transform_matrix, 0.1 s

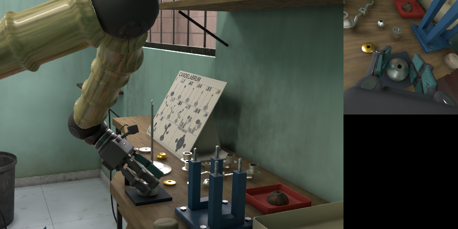R 674 -136 865, 65 -41 -64, -54 -84 0, 56. Camera 282 -1122 1259, 41 89 -20, 91 -41 1
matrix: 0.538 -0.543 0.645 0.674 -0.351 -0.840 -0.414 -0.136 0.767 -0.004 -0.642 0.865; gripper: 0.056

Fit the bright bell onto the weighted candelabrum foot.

matrix: 0.544 -0.528 0.652 0.677 -0.342 -0.849 -0.402 -0.134 0.766 -0.004 -0.642 0.896; gripper: 0.050
